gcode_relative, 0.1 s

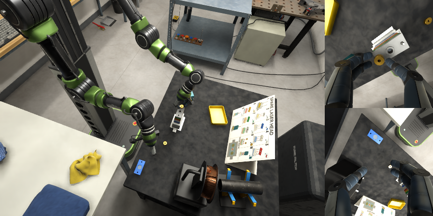R 524 -324 253, -1 0 -100, -67 74 1, 53, tips 0 -36 145, 12 34 146, -12 35 147. L 602 26 170, 4 2 -100, -66 -75 -4, 29, tips 0 24 146, 12 -23 146, -12 -23 146. Base. Camera 660 -607 1054, -16 54 -83, 94 33 4

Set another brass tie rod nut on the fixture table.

T1 G91 G1 X0.0 Y0.0 Z0.0 A0.0 B0.0 C0.0 S53.1
T2 G91 G1 X-0.3 Y0.1 Z-0.8 A0.3 B-0.8 C-7.9 S28.9
